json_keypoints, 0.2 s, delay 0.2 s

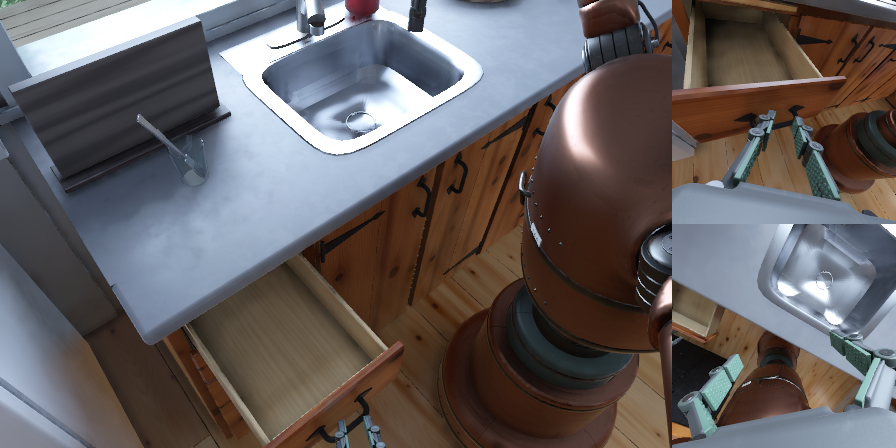R 479 -199 1222, 0 0 -100, 0 -100 0, 138. L 516 403 801, 21 -78 -59, -96 -26 0, 32. Camera 520 662 1693, 7 -61 -79, -99 -11 0
{"right": {"points": [478.9, -198.8, 1341.6, 478.8, -119.7, 1221.7, 478.8, -277.7, 1221.5]}, "left": {"points": [490.8, 497.1, 871.3, 491.0, 396.5, 800.9, 541.1, 410.2, 800.7]}}

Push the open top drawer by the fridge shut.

{"right": {"points": [478.9, -198.9, 1341.6, 478.9, -119.7, 1221.7, 478.8, -277.7, 1221.4]}, "left": {"points": [537.4, 451.1, 871.6, 553.1, 354.8, 801.1, 572.4, 360.0, 801.0]}}
